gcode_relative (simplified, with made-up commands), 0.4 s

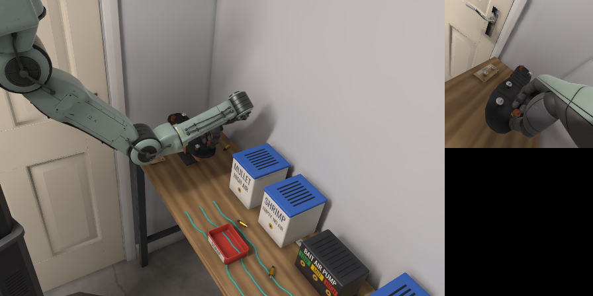R 659 -109 121, 0 0 -100, 36 93 0, 20, tips 21 36 148, 31 75 150, 8 75 150, -14 52 67. Base. Camera -297 -788 1014, 66 43 -62, 60 -79 9

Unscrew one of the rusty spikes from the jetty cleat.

G91 G1 X-1.6 Y1.3 Z0.1 A-0.1 B0.2 C-35.3 S21.7
M100 (thumb) -1.2 0.6 0.0
M100 (index) 0.0 0.9 0.0
M100 (middle) 0.0 1.2 0.0
M100 (ring) 1.1 -3.5 9.5
